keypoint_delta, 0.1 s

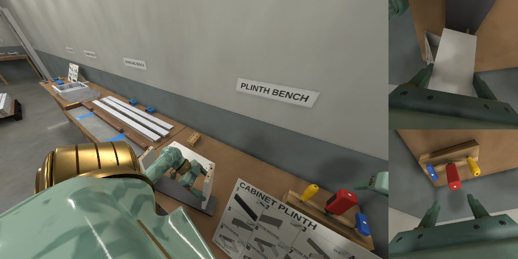R 540 383 192, 33 85 42, -79 0 62, 66. L 53 542 299, 72 62 -32, 40 0 92, 90. Base. Head 52 37. Camera 694, 0 60 80, 100 0 0

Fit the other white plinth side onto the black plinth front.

R500500500 L500505500496499491505499510 B500500500 E500500
